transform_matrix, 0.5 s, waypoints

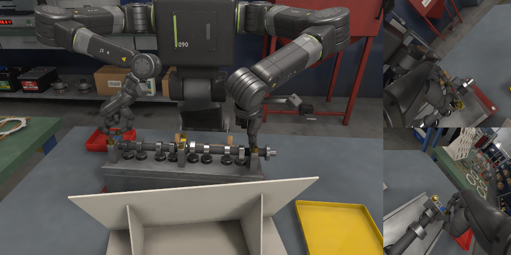R 420 -190 159, 0 -1 -100, 32 -95 1, 4, tips 14 33 107, 19 58 109, 7 45 62, -10 43 56, -22 42 51. L 414 201 159, -1 0 -100, 98 -20 -1, 4, tips 20 -33 106, 18 -58 109, 6 -45 63, -10 -42 56, -22 -42 51. Base. Camera 1078 128 582, -86 -13 -50, -13 99 -2
right matrix: 0.947 0.322 0.004 0.420 0.322 -0.947 -0.008 -0.190 0.001 0.009 -1.000 0.159; gripper: 0.004; thumb: 0.014 0.033 0.107; index: 0.019 0.058 0.109; middle: 0.007 0.045 0.062; ring: -0.010 0.043 0.056; little: -0.022 0.042 0.051
left matrix: 0.198 0.980 -0.006 0.414 0.980 -0.198 -0.001 0.201 -0.002 -0.006 -1.000 0.159; gripper: 0.004; thumb: 0.020 -0.033 0.106; index: 0.018 -0.058 0.109; middle: 0.006 -0.045 0.063; ring: -0.010 -0.042 0.056; little: -0.022 -0.042 0.051
base: 0.000 0.000 0.000

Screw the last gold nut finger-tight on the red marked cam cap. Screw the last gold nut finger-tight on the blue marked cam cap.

right matrix: 0.938 0.346 -0.003 0.417 0.346 -0.938 -0.001 -0.193 -0.003 0.000 -1.000 0.182; gripper: 0.020; thumb: 0.015 0.020 0.107; index: 0.017 0.073 0.108; middle: 0.007 0.043 0.068; ring: -0.010 0.041 0.060; little: -0.022 0.041 0.055
left matrix: 0.178 0.984 -0.001 0.412 0.984 -0.178 0.000 0.202 0.000 -0.001 -1.000 0.181; gripper: 0.021; thumb: 0.018 -0.019 0.107; index: 0.016 -0.073 0.108; middle: 0.006 -0.044 0.068; ring: -0.010 -0.041 0.060; little: -0.021 -0.040 0.054
base: 0.000 0.000 -0.001
